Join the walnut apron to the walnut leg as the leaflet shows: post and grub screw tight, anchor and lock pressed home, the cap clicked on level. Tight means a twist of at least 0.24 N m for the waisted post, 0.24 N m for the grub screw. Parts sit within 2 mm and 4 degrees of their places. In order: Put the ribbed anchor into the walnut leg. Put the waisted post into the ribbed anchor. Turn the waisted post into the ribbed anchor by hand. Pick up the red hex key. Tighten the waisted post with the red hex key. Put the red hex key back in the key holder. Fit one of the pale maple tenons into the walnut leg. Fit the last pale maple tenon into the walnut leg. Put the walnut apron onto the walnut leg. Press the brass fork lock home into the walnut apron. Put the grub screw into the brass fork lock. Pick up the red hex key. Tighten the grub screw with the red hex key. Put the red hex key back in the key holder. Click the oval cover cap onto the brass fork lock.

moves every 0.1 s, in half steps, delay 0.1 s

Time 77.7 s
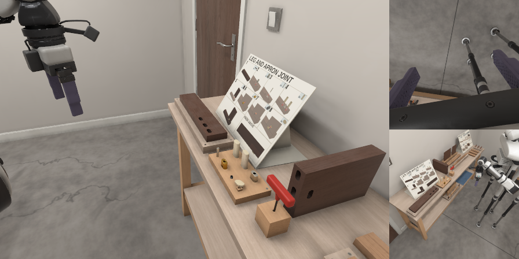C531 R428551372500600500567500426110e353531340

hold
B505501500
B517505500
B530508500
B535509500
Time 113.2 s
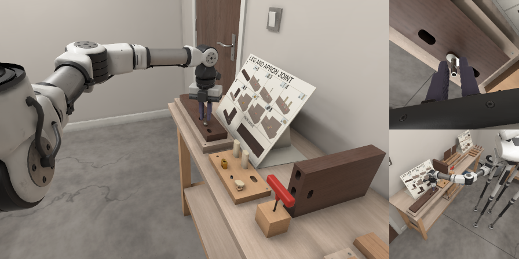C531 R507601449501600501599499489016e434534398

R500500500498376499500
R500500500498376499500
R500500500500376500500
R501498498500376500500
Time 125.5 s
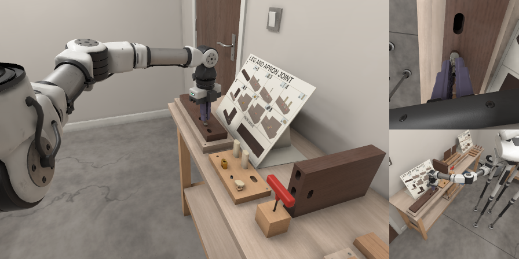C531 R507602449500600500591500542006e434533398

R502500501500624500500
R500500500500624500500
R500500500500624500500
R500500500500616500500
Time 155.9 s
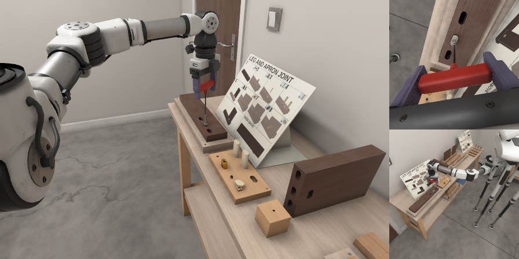C531 R507576449501600500567499574083e434524396

R501502498498538499500
R501502498498538499500
R501502498498540499500
R501502498498540499500
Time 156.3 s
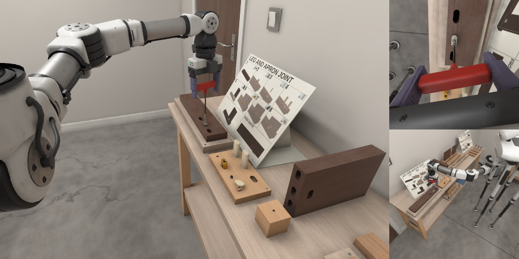C531 R507576449501600500585499553083e434524397

R501502498498538499500
R501502498498538499500
R501502498498540499500
R500502500498540499500
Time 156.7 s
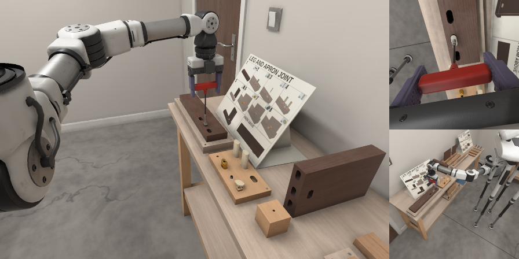C531 R507576449500600500595499531083e434525397

R500502500498540499500
R501502498498538499500
R501502498498530499500
R500500500500494500500
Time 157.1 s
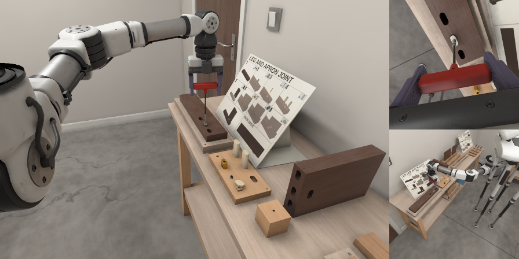C531 R507576449500600500600500504083e434526397

hold
hold
hold
hold
R500498500500492500500
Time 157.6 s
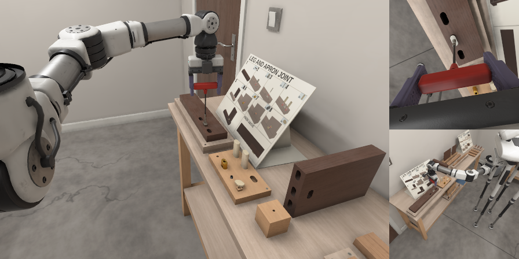C531 R507576449500600500599500511083e434525397

R500494500500484500500
R500478500500486500500
R501464498
R504464491500502500500
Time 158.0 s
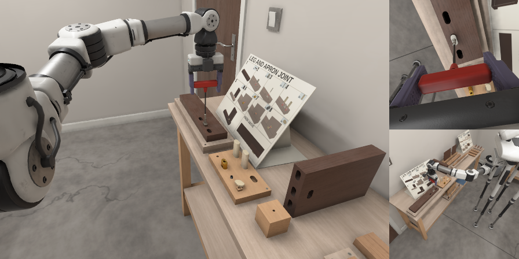C531 R507573449500600500598500519083e434524397

R509476478500510500500
R515490454500520500500
R524500432500528500500
R531506413500536500500
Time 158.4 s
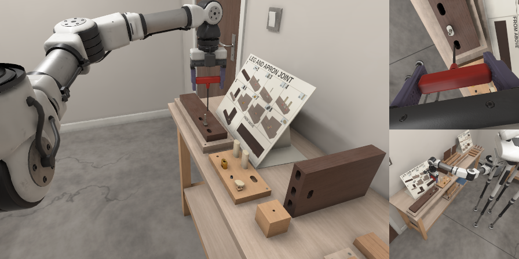C531 R509569442500600500600500509083e433521396

R535508402498540499500
R537510398498542499500
R537508398498542499500
R537508397500542500500
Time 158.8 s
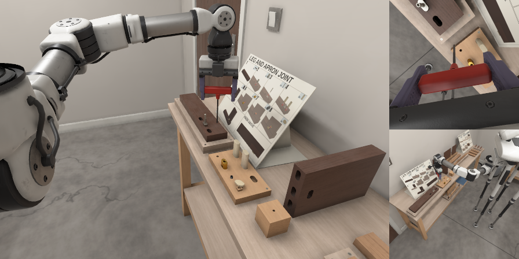C531 R517571422500600500598500480083e431522396

R537508397500542500500
R536510396500542500500
R535508398497542501500
R537508398498542499500
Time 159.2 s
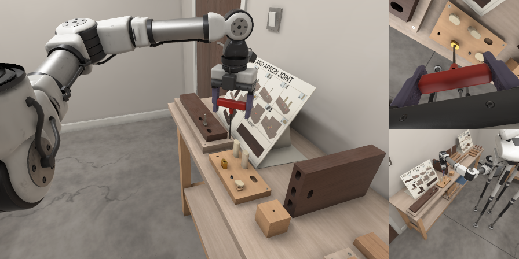C531 R526573398500600500586500448083e436522396

R537508398498542499500
R537508398500542500500
R537508398500542500500
R537510398500542500500
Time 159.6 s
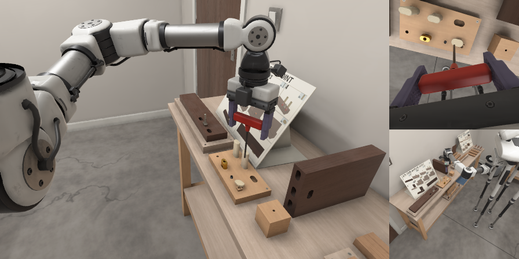C531 R532575379500600500569500428083e443523396

R535510398498542499500
R534508400498542499500
R535508404500540500500
R527514423500532500500
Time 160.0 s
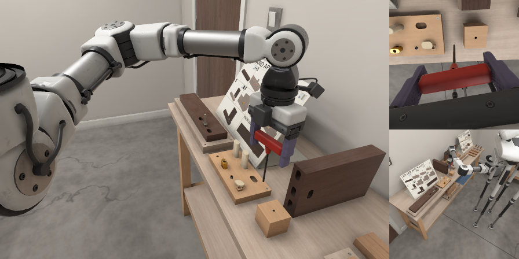C531 R541577356500600500541500409083e460524394

R520520443500524500500
R510522469500512500500
R505522487502504501500
R501514498
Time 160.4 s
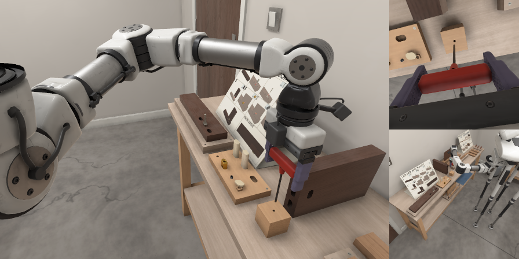C531 R544581348500600501530501405083e466525393

R500506500
hold
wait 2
R500502500
R500504500
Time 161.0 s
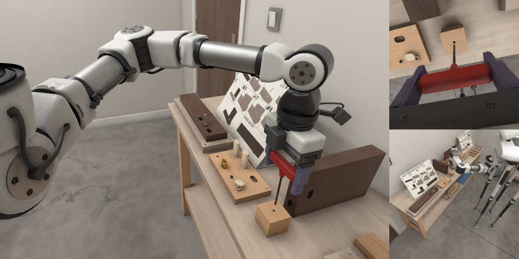C531 R544582348500600501530501405083e467526393

R502508501
R502508501
R500510500
R500510500500502500500
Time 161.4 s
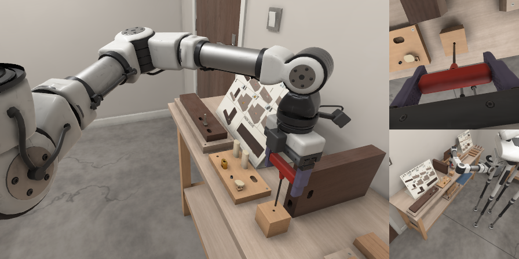C531 R544584348500600501530501405083e467527393

R500512500
R500512500
R500512500
R500510500
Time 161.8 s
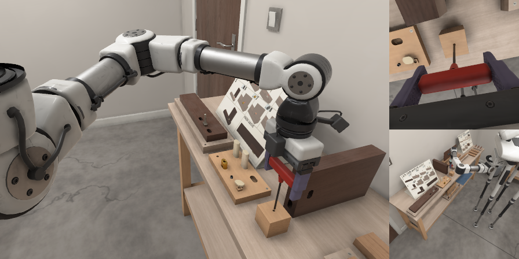C531 R544587348500600501530501405083e467528393

R500510500
R500510500
R500508500
R500506500
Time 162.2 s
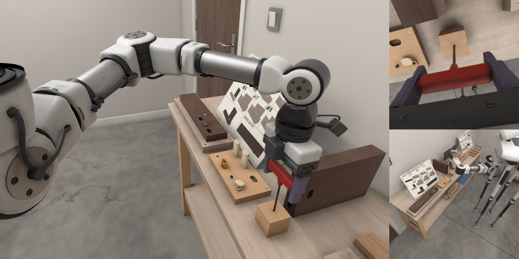C531 R544589348500600501530501404083e467529393

hold
hold
hold
R500510500
R500520500
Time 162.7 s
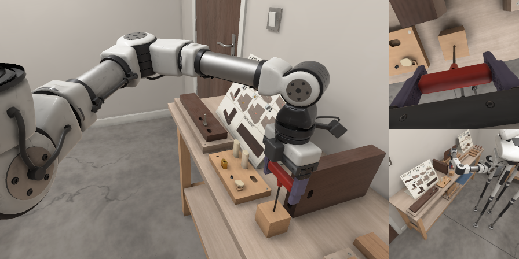C531 R544590348500600501530501405083e467529393

R500534500
R501542498
R501540498
R500528500
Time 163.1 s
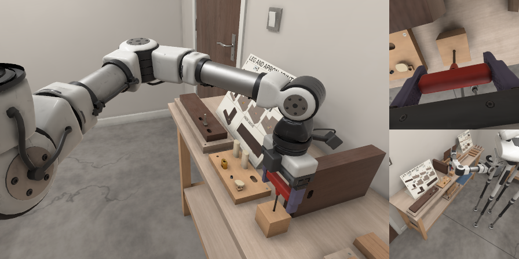C531 R544598348499600501530501405083e468533393

hold
R500504500
hold
hold
R500498500499500502512
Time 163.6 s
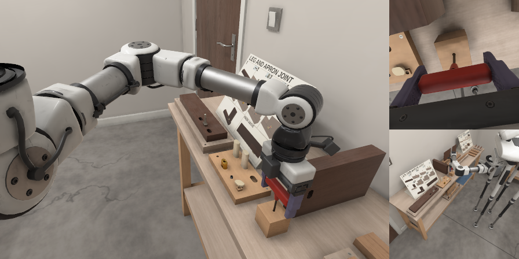C531 R544600348500600501530501405083e468534393

hold
hold
R500500500
R500498500
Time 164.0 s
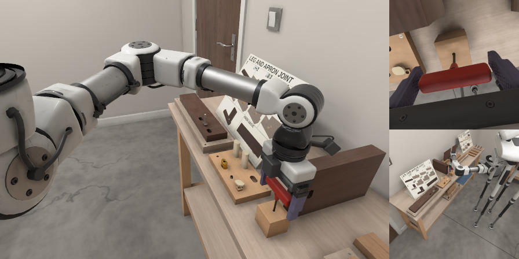C531 R544599348499600501530501405095e468534393

R500490500
R500474500
R500450500
R499432502500498500500
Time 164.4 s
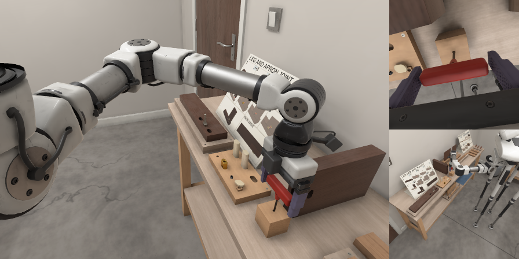C531 R544594348499600501530501405095e468531393

R500430511500492500500
R498442523500482500500
R493468547500460500500
R487492572500440500500
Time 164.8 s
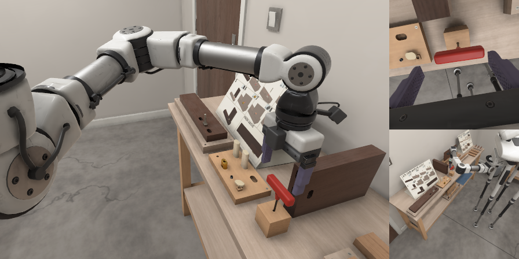C531 R544582351499600501538501408095e466526393

R486508593501422498500
R486514604501412498500
R485518608500408500500
R485518608498408499500
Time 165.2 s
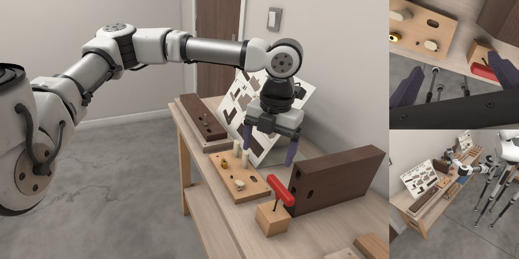C531 R541584371500600500583500444095e456525395

R483518607500408500500
R481518606500412500500
R480524602500426500500
R481530595501442498500
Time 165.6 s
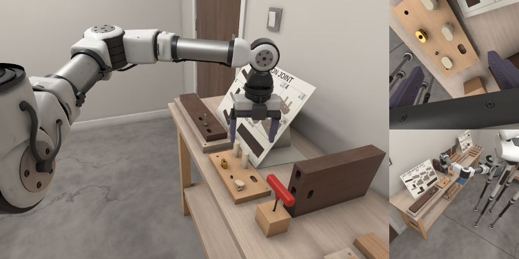C531 R536588395500600499599500511095e447526397

R480534585502462501500
R483534573502480501500
R486528553500492500500
R490518532
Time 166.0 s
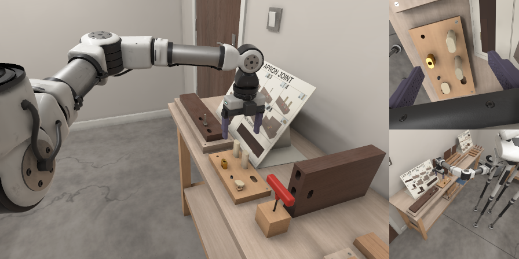C531 R533595410500600500596500529095e445529397

R495508513
hold
hold
R500508500502500501460
R500516500503500499460
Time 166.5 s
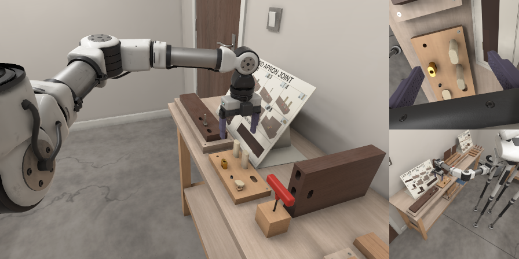C531 R532596412500600499595500530095e444531398

R500528500501500498460
R500536500
R500540500500500500460
R501540498502500501460
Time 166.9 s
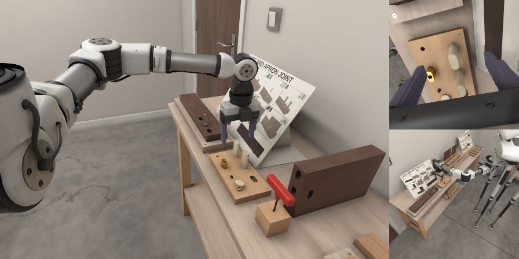C531 R532601413501600500595499530078e443533398

R501532498
R500522500
R499510502
hold
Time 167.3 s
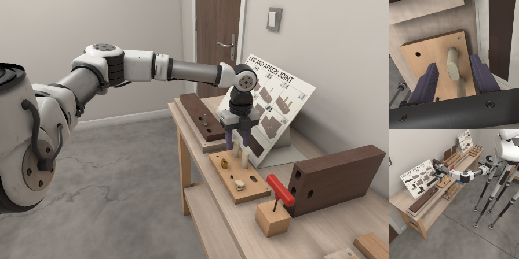C531 R532608412500600501595499530041e444536398

hold
hold
hold
R500500500500500500461
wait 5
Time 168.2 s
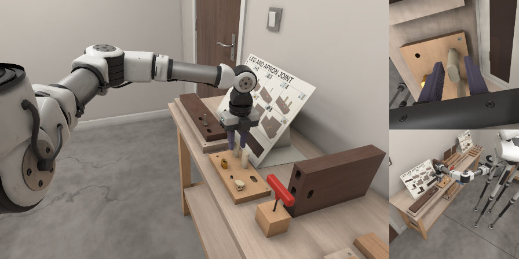C531 R532609413500600501595499530023e444536398

hold
hold
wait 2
R500488500
R500472500
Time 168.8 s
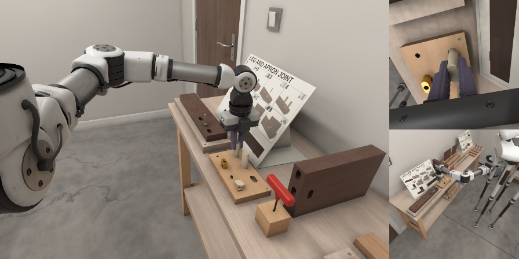C531 R532609413500600501595499530013e444536398

R500448500
R499428502
R497422514
R490432532
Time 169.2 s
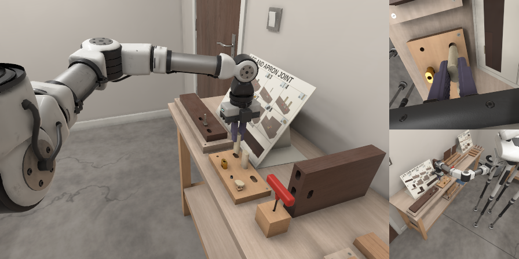C531 R532599413501600501595499530013e443531398

R480458559
R470482583
R463498597
R461502603
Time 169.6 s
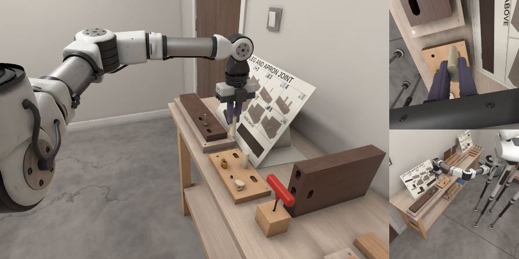C531 R527589426501600500595499530013e441528397

R459502602
R457504597
R451506588
R446506580
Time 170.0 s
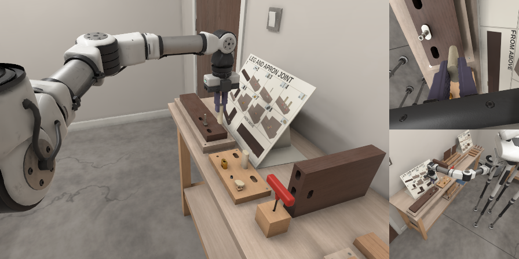C531 R518589447501600500595499530013e442530398

R443508570
R446508558
R455510539
R469510518
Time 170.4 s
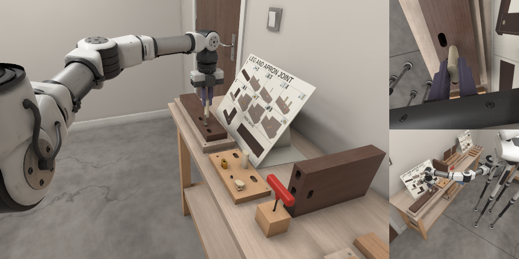C531 R506591460501600501595499530013e440532398

R485508505
hold
hold
hold
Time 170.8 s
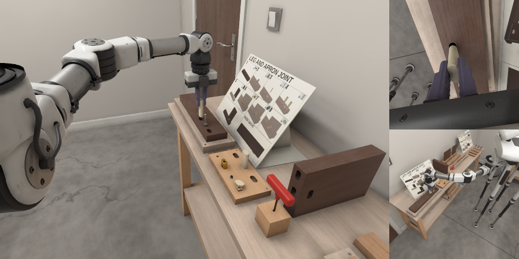C531 R503592462501600501595499530013e439533398

R500500500499498502500
R500502500
R500506500
R498510499
R497510501498500499500
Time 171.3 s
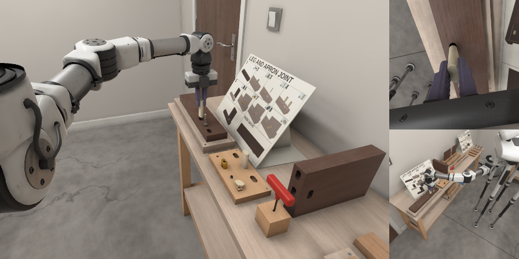C531 R503593462500600501595500531013e440533398

R499512502
R500512500
R501512498
R500510500
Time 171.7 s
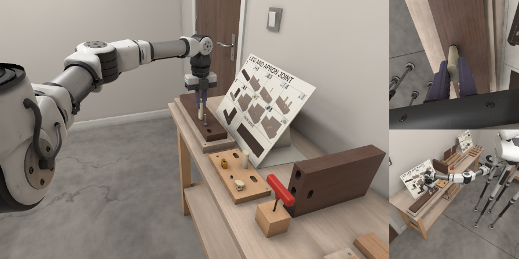C531 R503596462500600500595500531013e440535398

R500512500
R500500500
hold
hold
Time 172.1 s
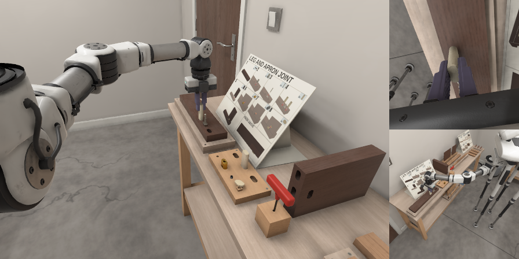C531 R503597462500600500595500531013e439535398

hold
hold
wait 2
R500502500
R500504500
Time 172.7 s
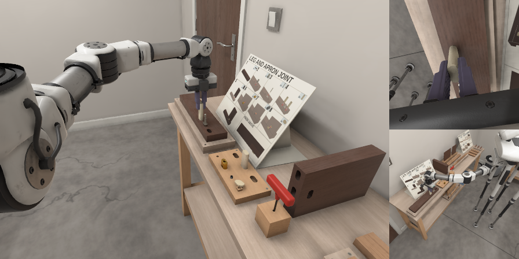C531 R503596462500600500595500531013e440535398

R500506500
R500508500
R500510500
R500512500
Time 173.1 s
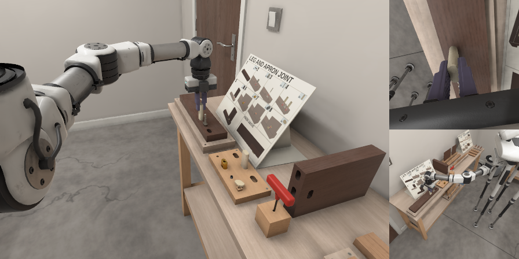C531 R503597462500600500595500531013e440535398

R500512500
R500512500
R501512498
R501512498
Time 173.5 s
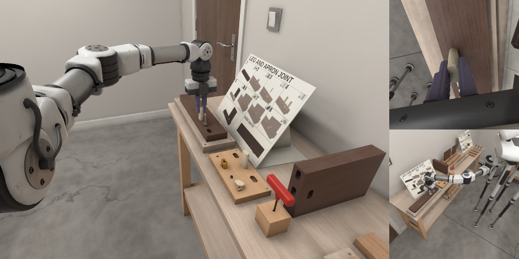C531 R503600462500600500595500531013e440537398

R500512500
R500512500
R500510500
R501510498
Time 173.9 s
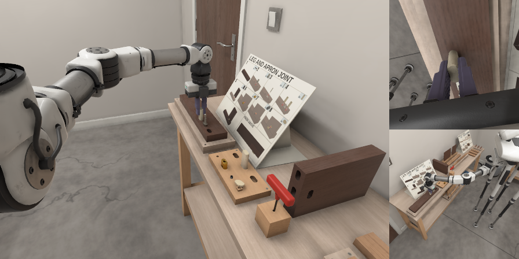C531 R503602462500600500595500531013e440538398

R500508500
R500508500
hold
hold
R500502500
hold
hold
hold
R500500500
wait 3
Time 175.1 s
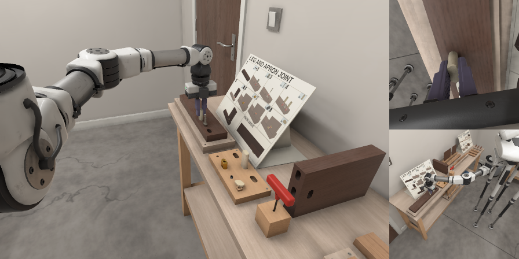C531 R503603462500600500595500531013e440538398

R500500500500500500525
hold
hold
hold
hold
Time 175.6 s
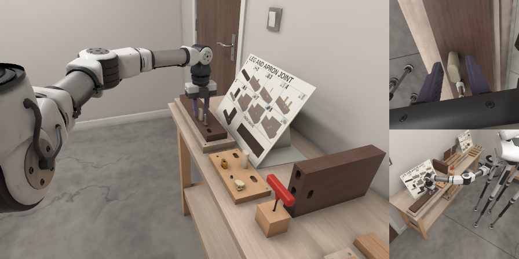C531 R503603462500600500595500531038e440538398

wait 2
R500494500
R500486500
R501464498
R501442496
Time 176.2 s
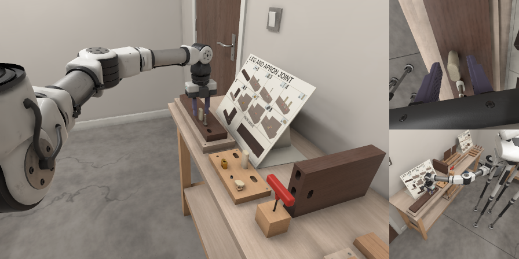C531 R503602462500600500595500531038e440538398

R509442482
R520458465
R535478441
R545490421
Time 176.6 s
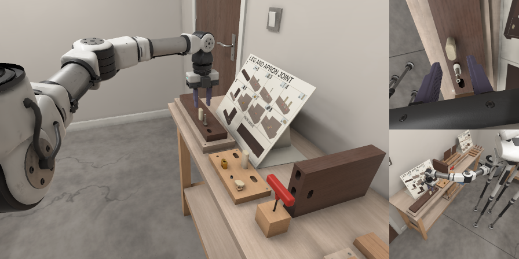C531 R506591457500600500595500531038e438531398

R552498409
R554502405
R555502406
R555500406
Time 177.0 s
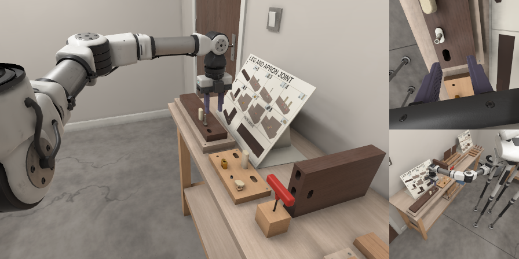C531 R517590438500600500595500531038e437529397

R554500405
R551502406
R546508408
R543514409
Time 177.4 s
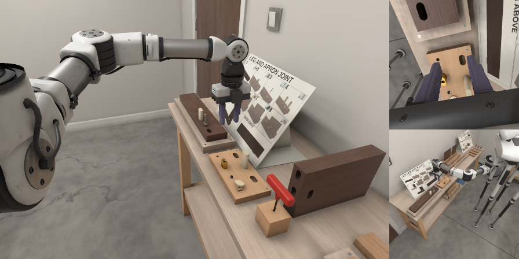C531 R527591421500600500595500531038e440528397

R535518415
R529520423
R520518443
R512514464
